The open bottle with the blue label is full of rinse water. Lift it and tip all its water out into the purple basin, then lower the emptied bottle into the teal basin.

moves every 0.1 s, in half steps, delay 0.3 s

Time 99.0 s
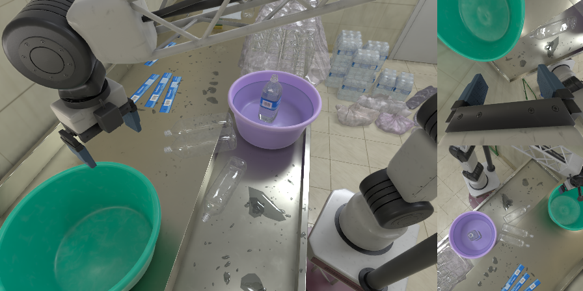C549 R451589327500600500558500582094e605520346

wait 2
Re500508500
hold
Re503516499
Re502522501
hold
Re502518501
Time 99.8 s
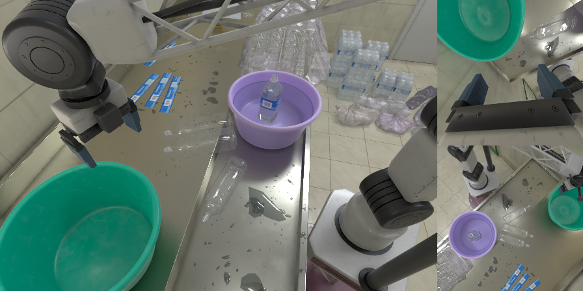C549 R451589327500600500558500582094e605522346

Re503524499
Re503524499
Re502524501
Re502524501
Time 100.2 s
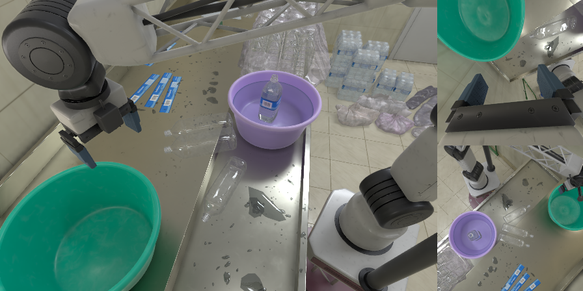C549 R451589327500600500558500582094e606526346

Re502524501
Re502526501
Re502528501
Re500528500
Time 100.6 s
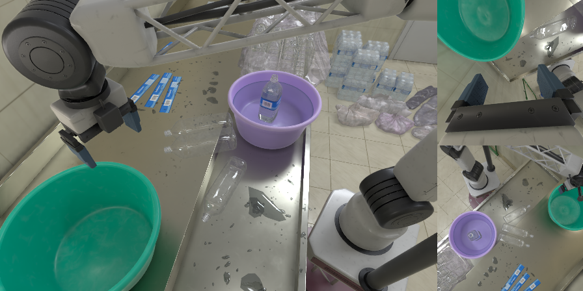C549 R451589327500600500558500582094e606531346

Re500530500
R508504510502500501500
R523508523502500504500
R540514543505500508500e556504512
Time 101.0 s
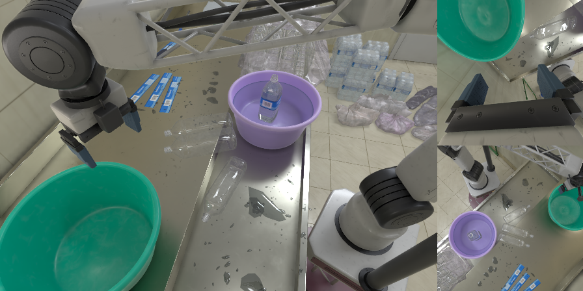C549 R451589327500600500558500582094e606537346

R556520562505498510500
R566524572507498511500
R570526577509500512500
R573528581509500512500
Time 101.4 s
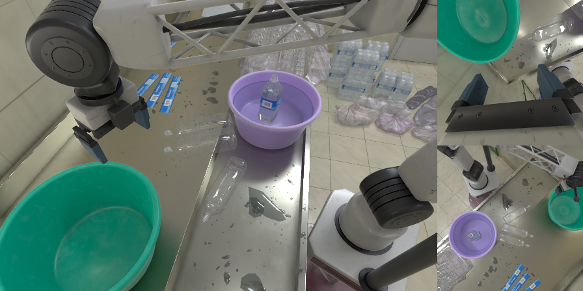C549 R458591333496600503558500582094e618538349

R574526579509498512500
R572526578509498512500e597516502
R572528578509498512500
R574528579509498512500
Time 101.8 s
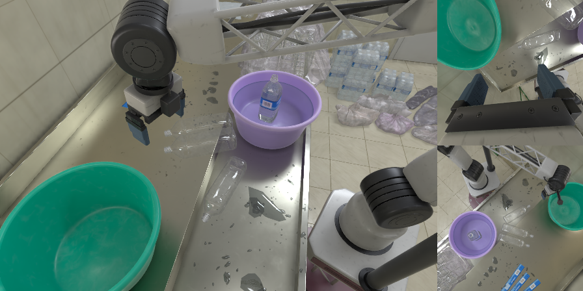C549 R473597350487599508557501582094e639539351

R574528579509500512500
R572528578509500512500
R571528580509500512500
R571528580509498512500e579532470
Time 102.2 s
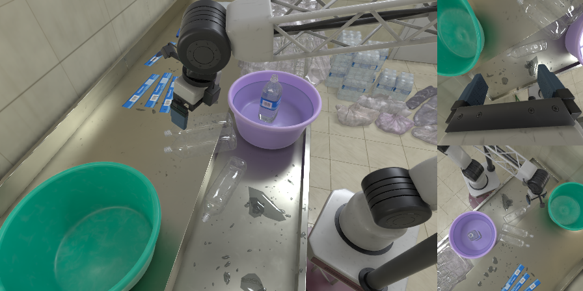C549 R489603368477596514556501583094e659543349

R572528578511498513500
R571528580511500513500
R571528580509500512500
R571530580509500512500
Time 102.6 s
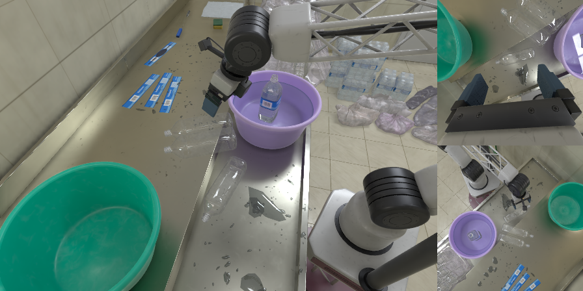C549 R505610385467592520555501584094e676549342

R571530580509500512500e542532439
R569532579509498512500e529534436
R568530578509498512500e519530434
R564530576509500512500e507526434
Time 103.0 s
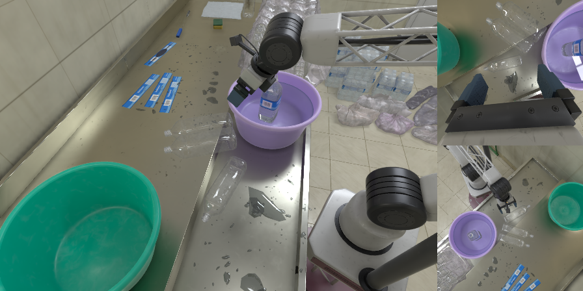C549 R520616402458587526554501584094e687555331

R562530572507500511500e496524437
R560528571508500510500e485522440
R558528570508500510500e476522443
R555530568507500511500e468524448
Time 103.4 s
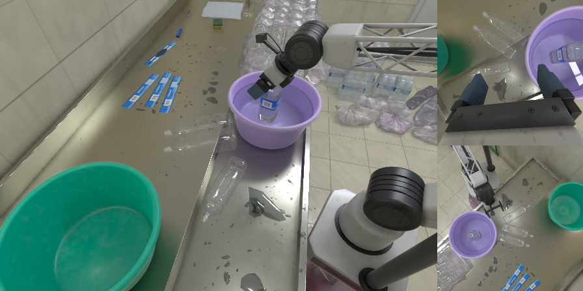C549 R535623418450581530553501585094e689561316

R555528568507500511500e461526453
R554532570508500510500e454526461
R554532570508500510500e448530466
R554536570507500511500e443534475
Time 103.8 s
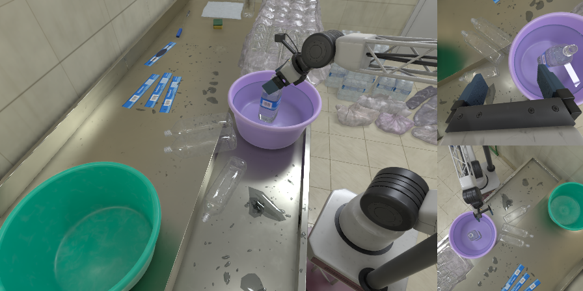C549 R548629433443575534552501585094e682566304

R553538571507500511500e439538485
R551544575507498511500e437542497
R550550577507498511500
R539554568507500509500e446546519
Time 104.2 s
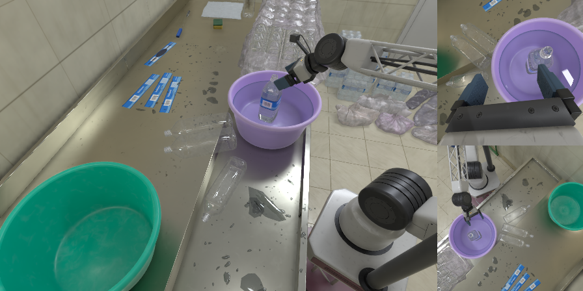C549 R560637448437568537552501586094e670574299

R524552557e462556524
R508544537e479542523
R499530521
R498514508
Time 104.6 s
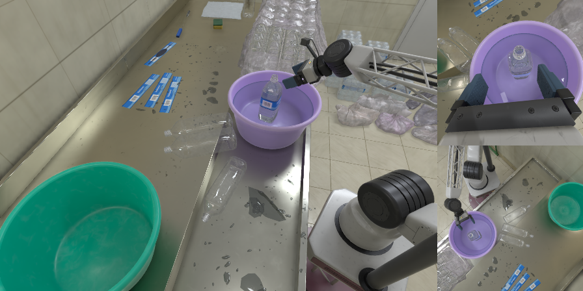C549 R569648463432562540551500586094e658584302

hold
R498502499
hold
hold
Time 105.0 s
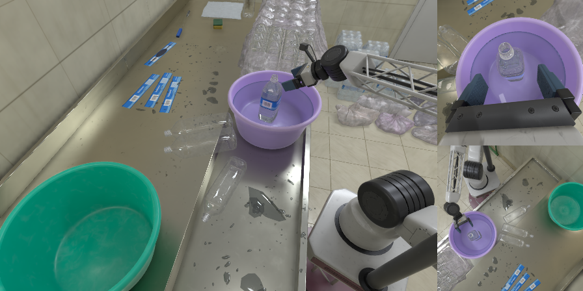C549 R570653468432562540551500586094e657587305

hold
R490514505e498488515
R478530510e496484530
R467550515e490474548
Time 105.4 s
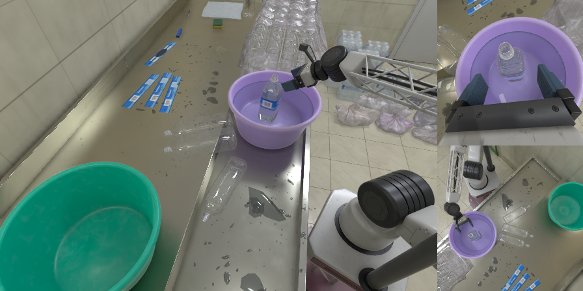C549 R569653467433562540551500586094e657587305

R464560518e485464561
R465566519e480460565
R471560517e479464562
R476556513e479472555
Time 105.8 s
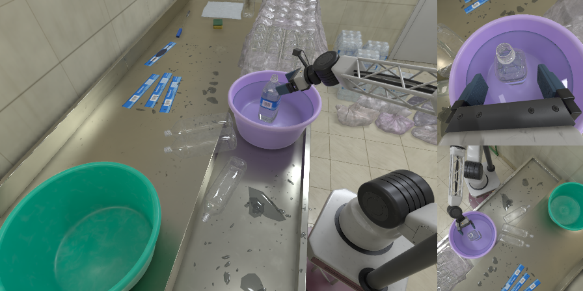C549 R563663471433562540551500586094e655581315

R479546511e482482545
R486532508e487488534
R491520504e491492523
R495512501e496496511
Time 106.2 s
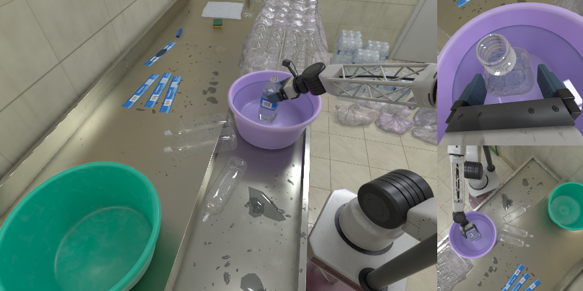C549 R557675474433562540551500586094e651575327

Re498500503
hold
R500498500500500500495
hold
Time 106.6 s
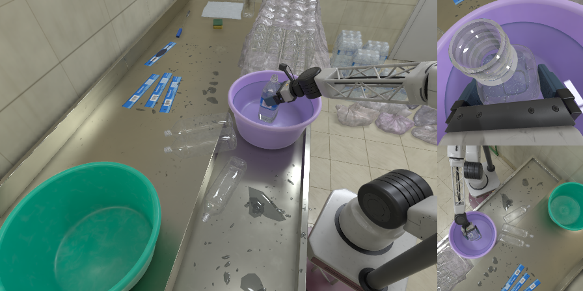C549 R556678474433562540551500586094e649573330

R500500500
hold
R500500500500500500495
hold
R500500500500500500495
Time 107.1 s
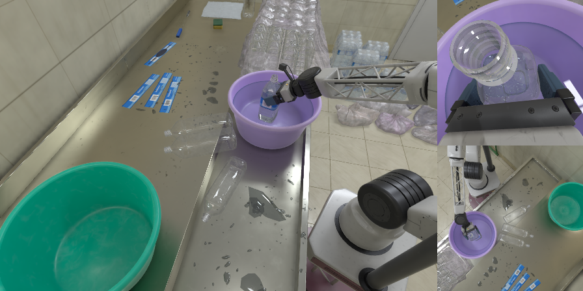C549 R556678474433562540551500586089e650573330

hold
R500500500500500500495
hold
R500500500500500500495
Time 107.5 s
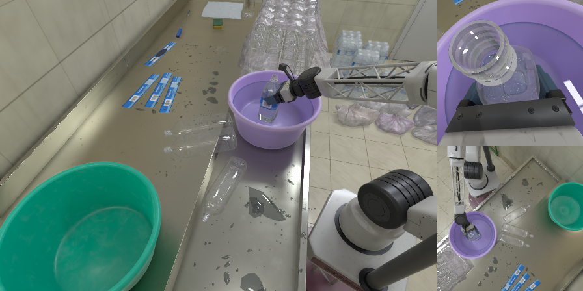C549 R556678474433562540551500586080e650573330

hold
R500500500500500500495
hold
R500500500500500500495
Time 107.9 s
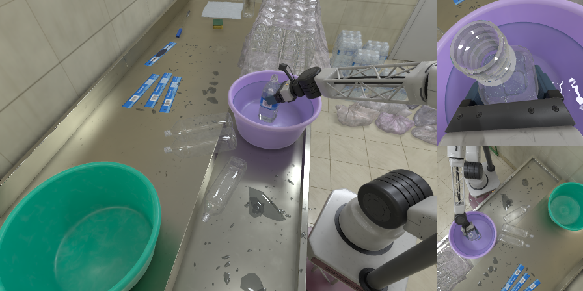C549 R556678474432562540551500586075e650573330

hold
R500490500500500500505e499488502
R500476500e499470502
R499452502502500501505e500456500
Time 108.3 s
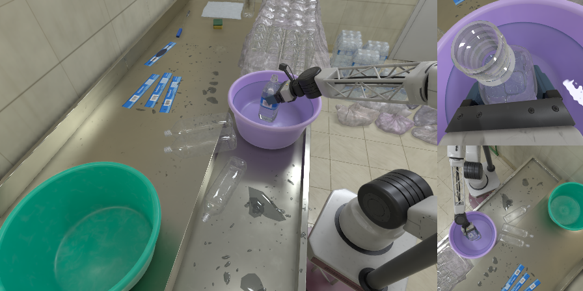C549 R556678474432562540551500586074e650573330

R499432502e504458489
R502412501e510462480
R500400500e511462474
R499396502
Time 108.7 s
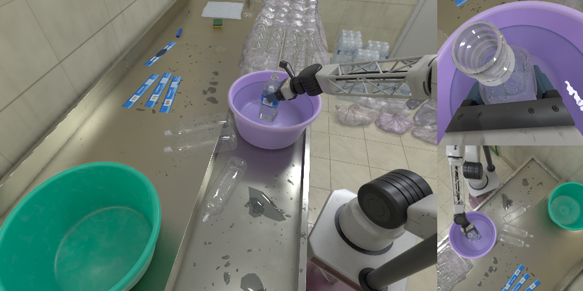C549 R556672474433562540551500586073e649565330

R499396502
R500400500
R500412500
R500432500
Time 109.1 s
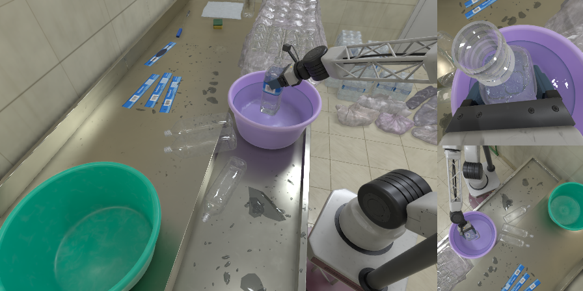C549 R556652474433563540551500586073e652556325

R502450501
R500472500
R500484500
hold
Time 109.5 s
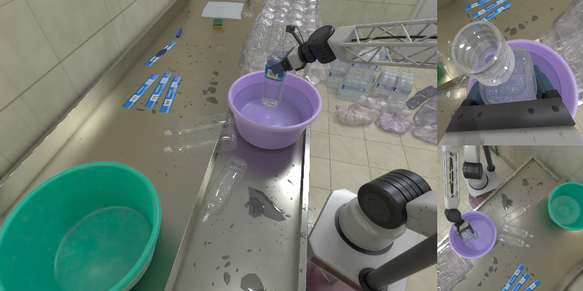C549 R556637474433562540551500586073e653552322

hold
R499486495494500506500
R496476488488500509500
R492468481481500512500
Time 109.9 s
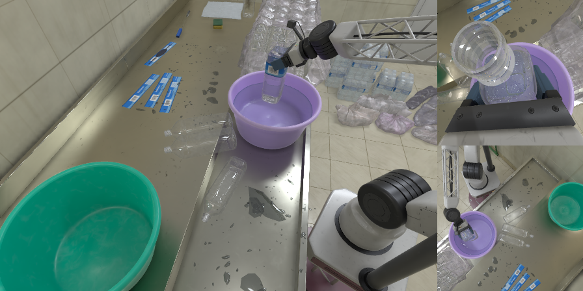C549 R556635474433562540551500586073e654552321

R489464475476500516500
R489462472472500520500
R490466470470500519500
R491472469470500519500
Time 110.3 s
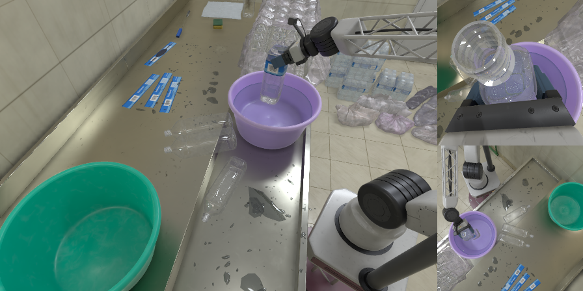C549 R555631471428562532550514585073e653550321

R491478469469502521500
R489488468469502521500
R488494465469500521500
R487502464467500520500
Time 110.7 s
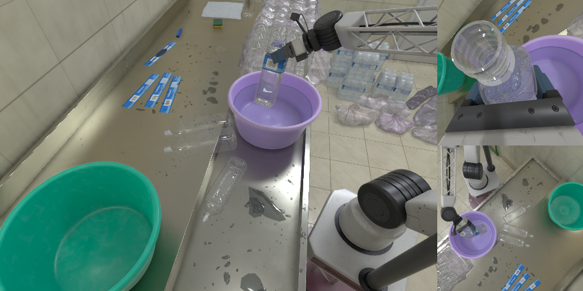C549 R552626464419557518546541579074e653548320

R486508461467500520500
R483516459467500520500
R483524459466500522500
R482536464466500522500
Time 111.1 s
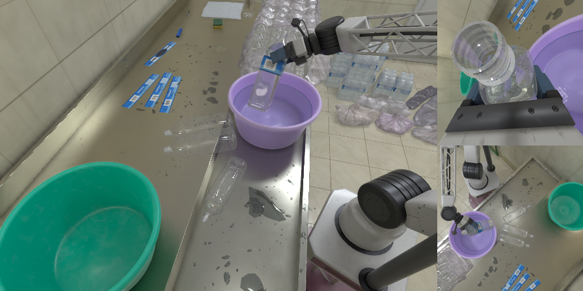C549 R549626457412547506539565565074e653548320

R481544465464498521500
R483546466464498521500
R484544469463500522500
R486538473463500522500
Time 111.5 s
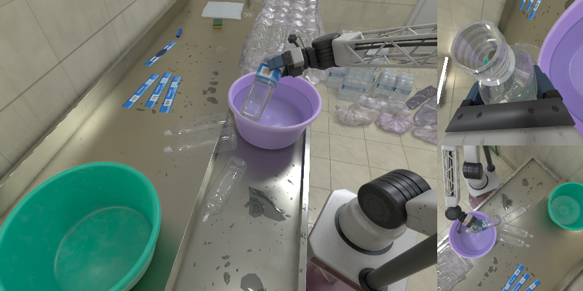C549 R544633449406534497528583548074e653549324

R488534477464500521500
R489530479464500521500
R491526483463500522500
R496516488463498522500e483510532
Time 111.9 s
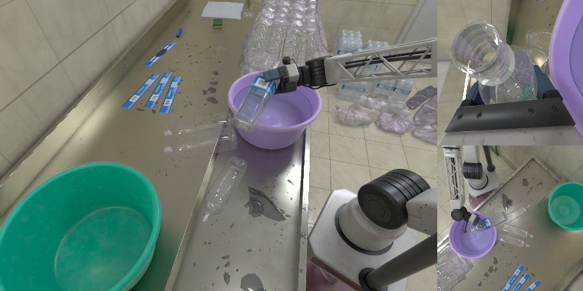C549 R541643442402518490515596525074e650551330

R499502495463500522500
R499488502463502520500
R500478504462500517500
R501474505463500515500
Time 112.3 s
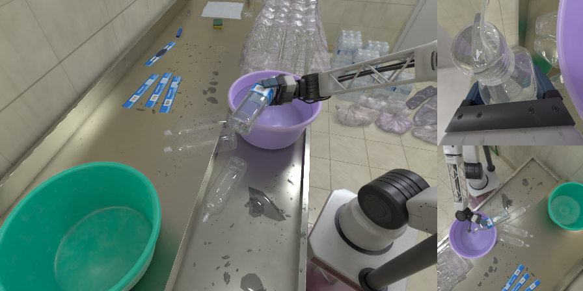C549 R539647439401500487500600500074e647552337

R502476508465502512500
R499476509469502509500
R499478509473502510500
R499480509476502509500
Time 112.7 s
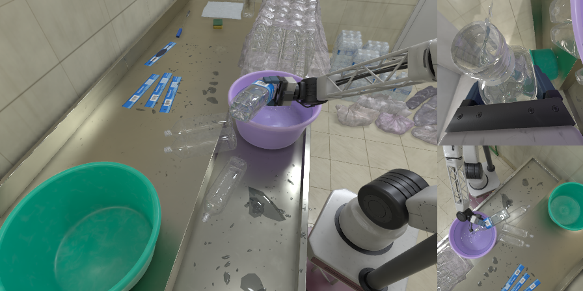C549 R539644440401487490490596474074e646550339

R500482507477500507500
R500482507479500508500
R499484509481502508500
R499486509483502506500
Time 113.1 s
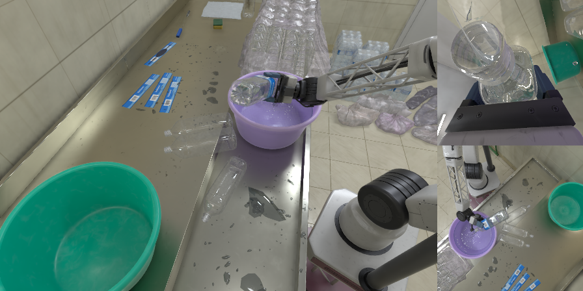C549 R539640442402481495485589457074e645548340

R500488507485500505500
R500488504487502506500
R500490504489502507500
R500490504490500505500
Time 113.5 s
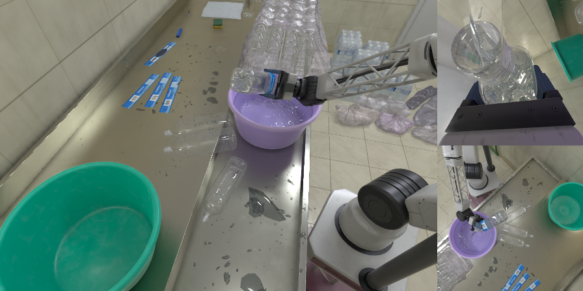C549 R539637444403478498482583447074e645547340

R500490504491500504500
R500490504491502504500
R501494503492502505500
R501494503494500506500
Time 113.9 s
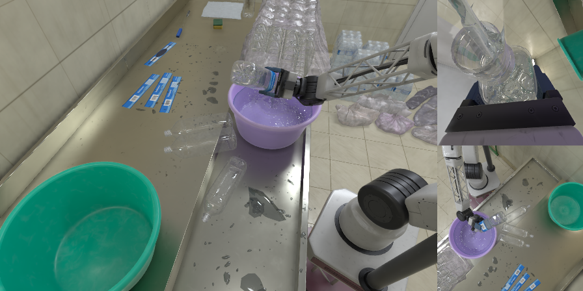C549 R539636445403475501480578441074e645547340

R499494502493500503500
R499494502
R501494503495500504500
R500494504
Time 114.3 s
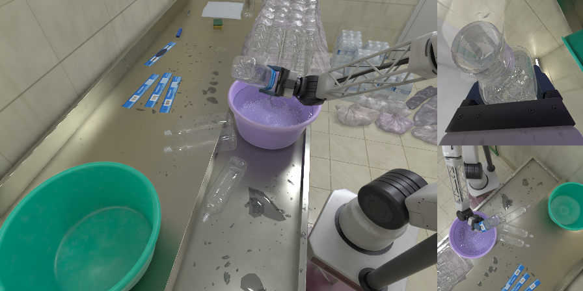C549 R539635446404474503478575438074e645546340

R499496502496502502500
hold
R500496500498500503500
hold
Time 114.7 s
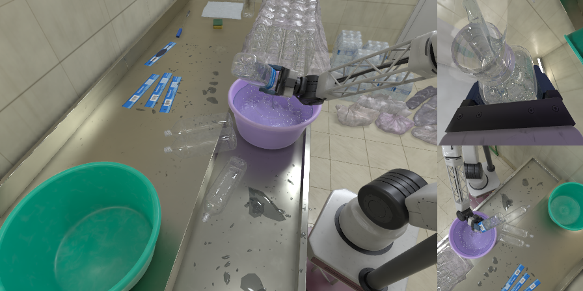C549 R539635446404473504477573436074e645546340

hold
hold
R499496502496500502500
R499494502
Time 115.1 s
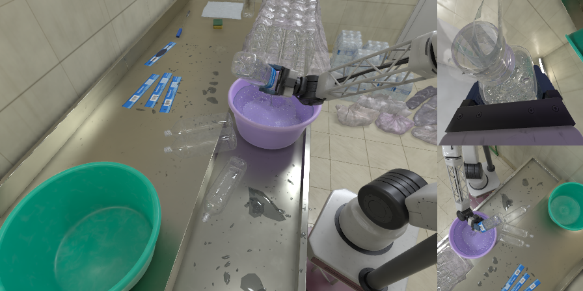C549 R540634446404473504477573436074e645546340

R501494503496500502500
R501496503496502502500
R501496503496502502500
R499494502496500502500
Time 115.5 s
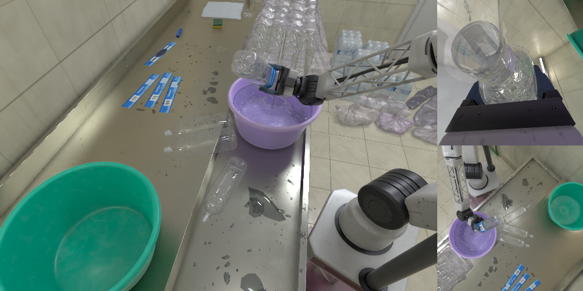C549 R539634447404472504476572434074e645546341

R499494502496500502500
R499496502496500502500
R501496503496500502500
R501496503496500502500
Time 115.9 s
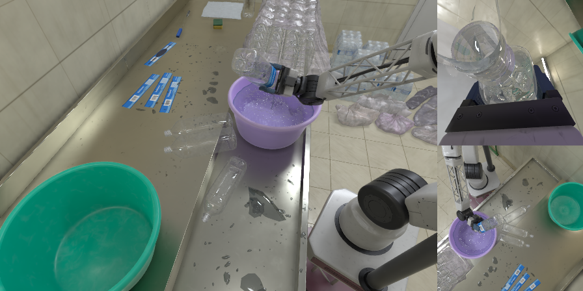C549 R540634447404472506475570433074e645546340

R501496503496502502500
R499496502
R499496502496500502500
R501496503496500502500
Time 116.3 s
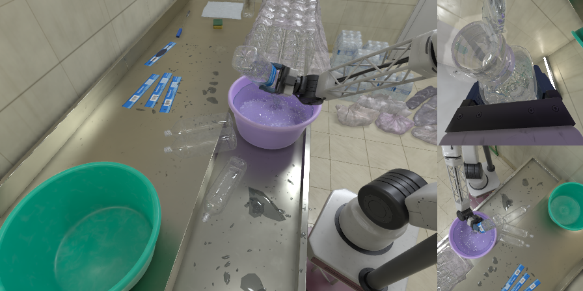C549 R540633448405471507474568431074e645545341

R501496503
R499496502496500502500
R499496502
R501496503497502501500
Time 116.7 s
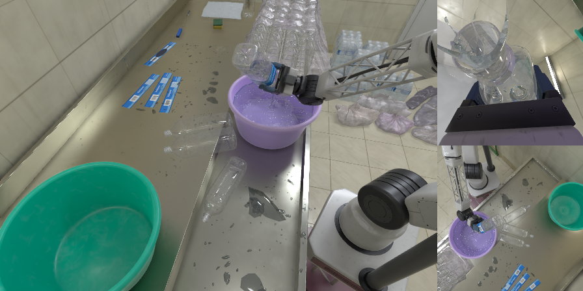C549 R540633448405470508473566430074e645545341

R501496503497502501500
R502498501496500502500
R502498501
R501498503496500502500
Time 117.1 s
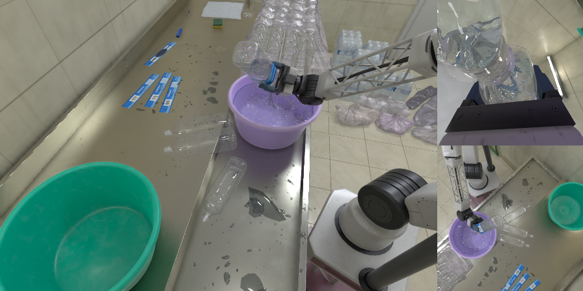C549 R540632449405470510472564428073e645545340

R499496502
R499496502498502503500
R501496503
R501498503497500501500
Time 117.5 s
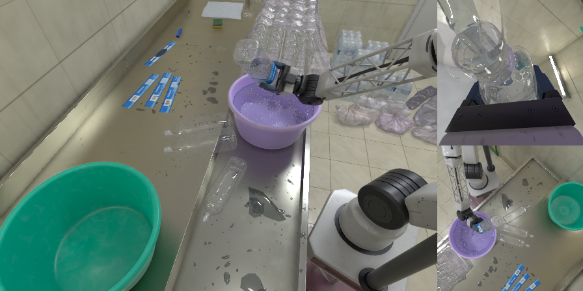C549 R540632449406469510472562427073e645545341

R501498503497500501500
R501498503496502502500
R501496503
R499496502497500501500
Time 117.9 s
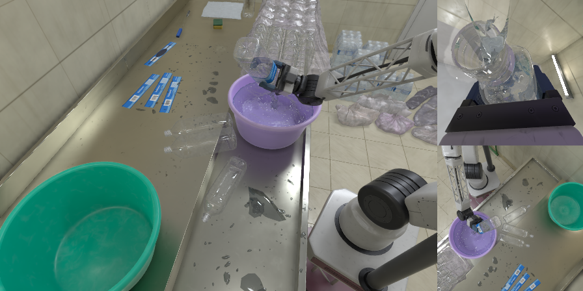C549 R540632450406468512471560426073e645545341

R500498500496500502500e503504495
R502498501
R501498503497500501500
R501498503497500501500
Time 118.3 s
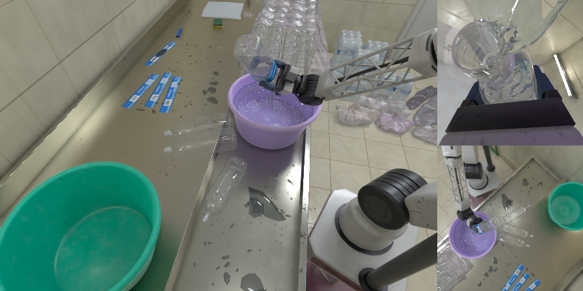C549 R540631450406467513469558425073e645545341

R501498503496502502500
R501496503
R501496503497500501500
R501498503497500501500
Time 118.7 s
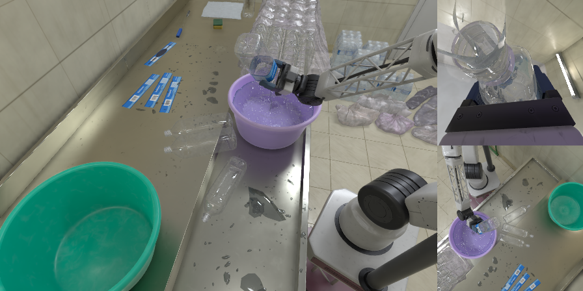C549 R541631450407467514468556424073e645545340

R501498503498500503500
R501498503498500503500
R501498503497502501500
hold
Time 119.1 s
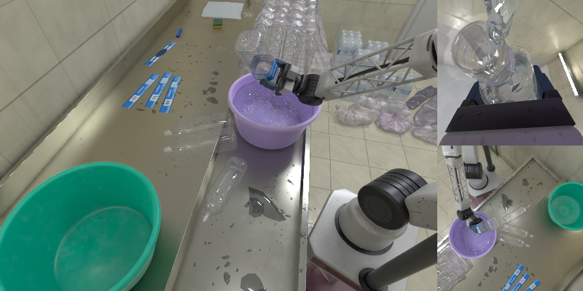C549 R541630451407466515467554422073e645545341

R500500500
hold
hold
hold
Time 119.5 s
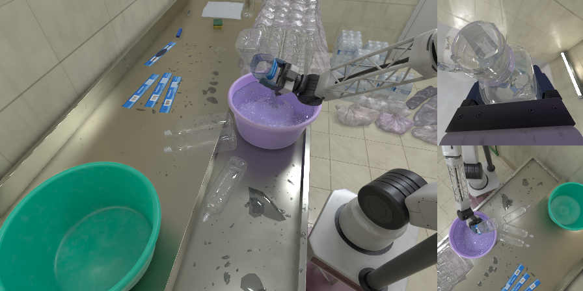C549 R541630451408465516466553422073e645545340

hold
R500500500500500500505
hold
hold
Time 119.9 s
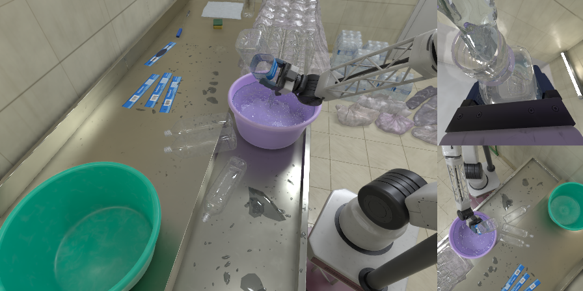C549 R541630451408465516466553422073e645545340

hold
hold
hold
hold
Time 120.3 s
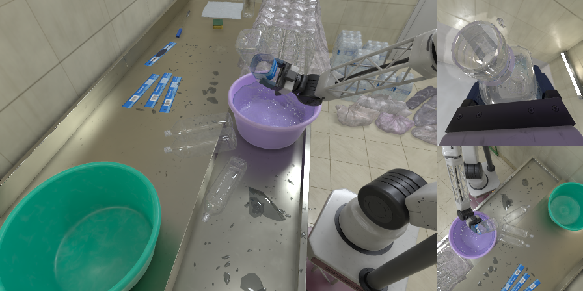C549 R541630451408465516466553422073e645545340

hold
hold
R493496491509494496500
R484490481522488490500
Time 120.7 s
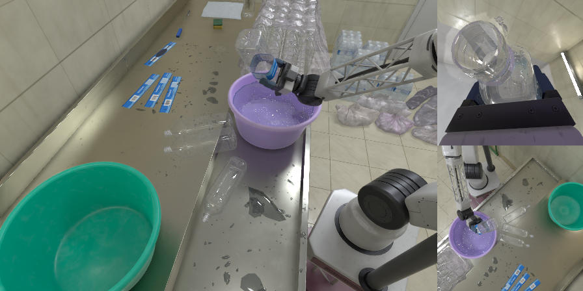C549 R541630451408465516466553422073e645545340

R477484472536482487500
R474484466546480486500
R472482462553478490500
R468478460556478492500
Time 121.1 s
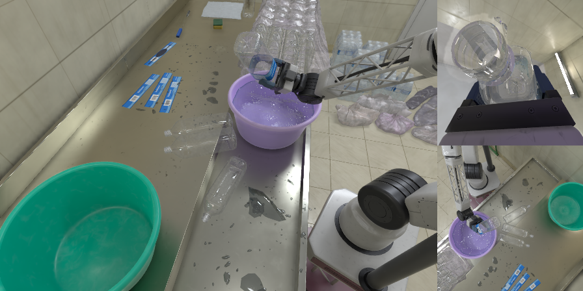C549 R538629449405469507474563427073e646545340

R466478459556480492500
R465476458557480495500
R461472456557480495500
R457470451555480494500
